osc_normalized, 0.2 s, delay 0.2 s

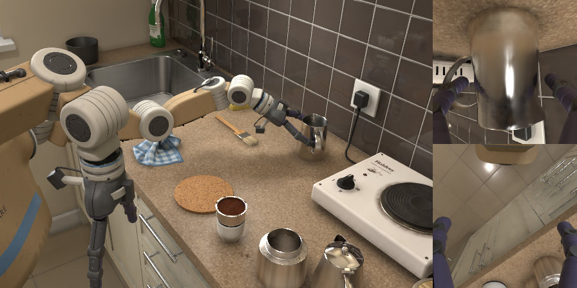R 348 -4 185, 0 0 -100, 0 100 0, 126, tips 0 -74 146, 0 74 147. L 656 623 70, 86 6 -50, -7 100 1, 94, tips 0 57 147, 0 -53 148. Camera 604 -467 699, -17 83 -53, 98 20 1

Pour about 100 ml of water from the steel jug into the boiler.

[0.000, 0.000, 0.000, 0.000, 0.000, 0.000, -1.00, 0.000, 0.000, 0.000, 0.000, 0.000, 0.000, 0.000, 0.000, 0.000, 0.000, 0.000, 0.000, -0.11, 0.000, -0.045, 0.000, 0.000, 0.049, 0.000]
